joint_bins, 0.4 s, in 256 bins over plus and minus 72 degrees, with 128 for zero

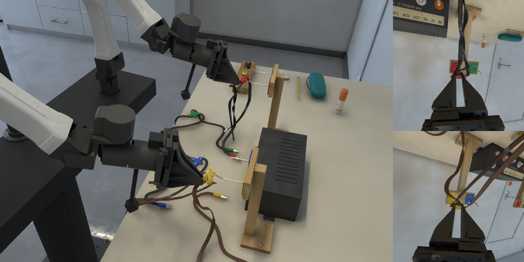R joints 27 17 120 -36 91 -5, 546 -65 205, 89 42 -19, -44 89 -9, 13. L joints 3 -6 139 -28 110 17, 492 327 213, 92 30 -25, -35 92 -19, 13. Camera 751 -552 761, -31 71 -63, 91 41 2

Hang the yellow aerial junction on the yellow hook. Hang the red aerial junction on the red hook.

128 130 128 126 128 126 10 128 130 128 128 128 127 10
